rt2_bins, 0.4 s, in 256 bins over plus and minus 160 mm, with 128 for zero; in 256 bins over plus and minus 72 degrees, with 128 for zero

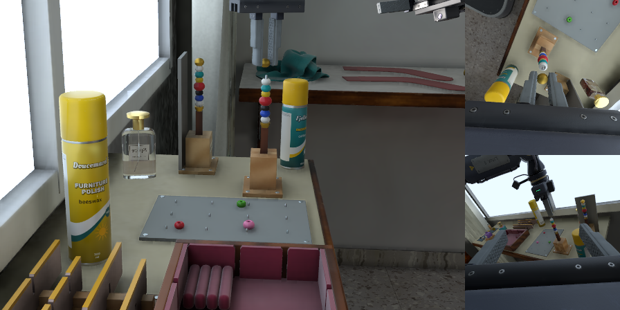R 278 -301 310, 84 54 -7, 50 -82 -28, 110. L 534 -148 223, 0 0 -100, 93 37 0, 16. Camera 561 888 374, 2 -96 -29, -100 -3 2

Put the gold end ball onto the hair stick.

0 128 128 128 128 128 128 0 126 133 122 128 128 128 255
